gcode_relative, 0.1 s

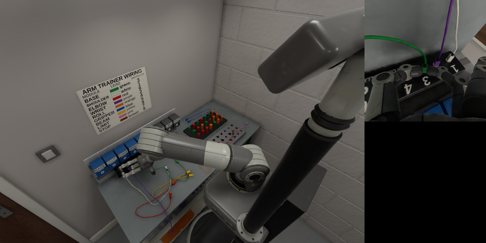R 658 241 71, 54 36 -76, -2 91 42, 7, tips 0 -18 157, 30 123 158, 0 12 161, -30 124 157. Base. Camera -52 457 1084, 55 -50 -67, -68 -73 -2

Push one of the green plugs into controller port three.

G91 G1 X4.7 Y-0.2 Z-2.9 A0.0 B0.0 C0.0 S0.0
